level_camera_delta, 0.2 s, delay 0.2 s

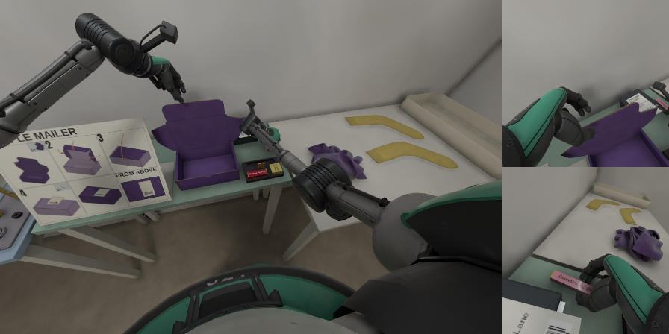R 84 551 584, -9 92 38, 99 4 15, 26, tips 15 27 125, 23 68 125, 6 67 125, -10 41 66, -22 39 59. L -212 270 486, 23 96 16, 22 11 -97, 29, tips 15 -25 124, 24 -68 126, 6 -69 125, -10 -40 66, -21 -39 59. Base. Camera 577, 1 79 61, 100 -1 0

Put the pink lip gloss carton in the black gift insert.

R500503499500500500487t500507500i500493500m500494500r500500500l500500500 L500500500500500500499t500500500i499500500r500500500l500500500 B500500500
